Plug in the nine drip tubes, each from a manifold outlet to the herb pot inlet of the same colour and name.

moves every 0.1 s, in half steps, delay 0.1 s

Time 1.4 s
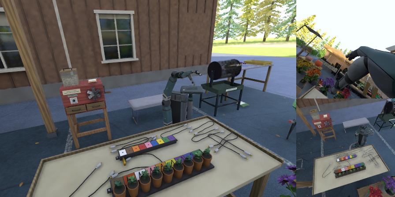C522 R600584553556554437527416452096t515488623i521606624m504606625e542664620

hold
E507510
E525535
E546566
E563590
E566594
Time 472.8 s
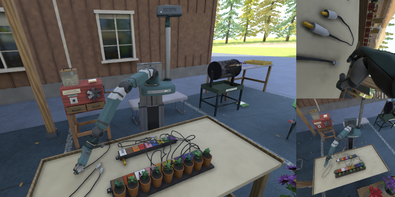C522 R384674411429570492516505401027t516518607i516576607m506544574e455578499

R502502500t501506499i501495500
R506506503503494505500
R509512504506490509500
R509518504508490510500t500502500i500495500
R506520503505492507500
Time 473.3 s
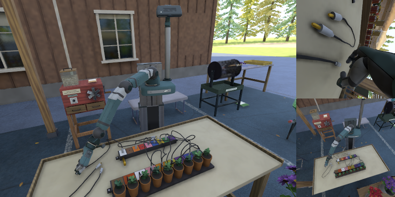C522 R386676412426567491520509402020t517523606i517571607m506544574e455578499

R502520502i500496500
R501522504t500502500
R496516509498504498500t501503500
R490510518495508495500t500501500i500498500
R484506530494514491500t501502500i500500501
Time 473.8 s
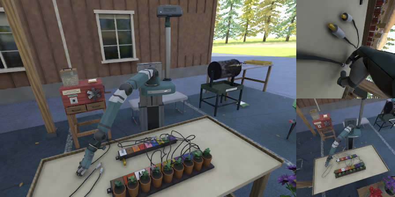C522 R385681413425566491521510403015t517526606i517567607m506544574e455583499

R481504535492516488500i500498500
R479502537490518488500t500501500i500501500
R478502539490518490500
R481502533492514490500i500501500
R487502526493512493500
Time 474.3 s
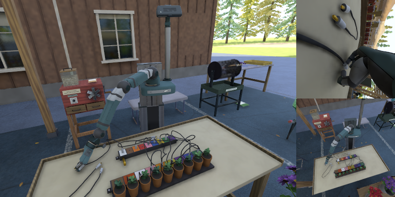C522 R381682423431573496507500400014t517527606i517567608m506544574e451579502

R491500515
R497500507
hold
hold
R503500496t500502500i500498500
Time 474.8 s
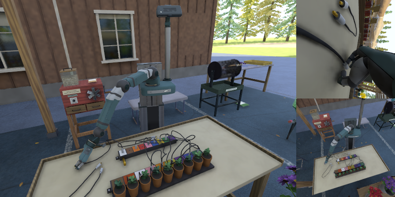C522 R380682425433574497503498400014t517527606i517567608m506544574e450577503

R503500493t500505500i500495500
R503502493
Ri501495500
R500502500500500500500i501495500
R500502500t501501500i501495500
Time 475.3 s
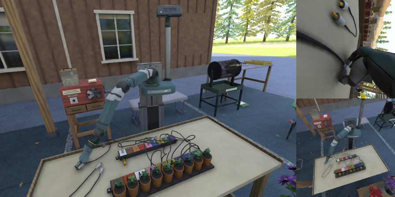C522 R380682424433574496503498400007t517532606i518562608m506544574e450578502

Rt501498500i500499500
Rt500500499i500498499m500500499
Rt501503498i501496497m500500497
Rt501505498i501494497
Rm500500497
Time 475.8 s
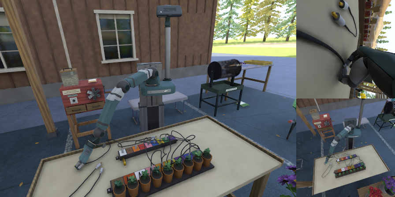C522 R380683424433574496503498400004t517532605i519559607m506544572e450578502

Rt501504499m500500497
Ri501495499m500500497
Rt501506498i501493497m500500497
Rt501513494i502487493m500500497
Rt502520488i504481487m500500497
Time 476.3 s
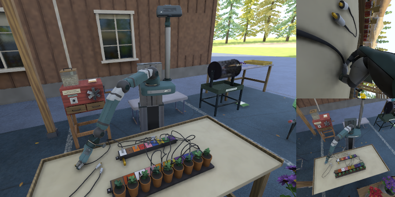C522 R380682424433574496503498400003t518534606i518558607m506544568e450578502

Rm500500497
R500500500t503521487i505479486m500500497
R500488500498502498500m500501498
R502470500495506495500t502519488i504480487m500501498
R508444500487514485500t502516491i504484490m500501498
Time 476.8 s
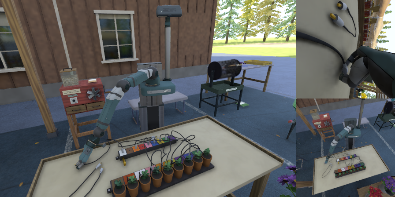C522 R380681424434575496502497400003t518534606i518558608m506544564e450577502

R515426499478522477500t501512493i502487492m500501498
R521416498470530468500t501511494i502488493
R524418501463536460500t501509495i500490493
R526418501461538458500t503511495i497489492
R529424499461538458500t503513494i503486491m500500501
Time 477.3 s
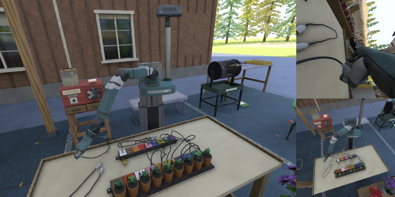C522 R386662424454588490474475407002t517535605i518557608m506546562e451557502

R534428494460536456500t503515492i504485490
R538434491460534456500t503517491i503483488
R543438488460534456500t503513493i503486491
R546442484460532454500t501509496i502490494m500500499
R548444483460532454500t501508496
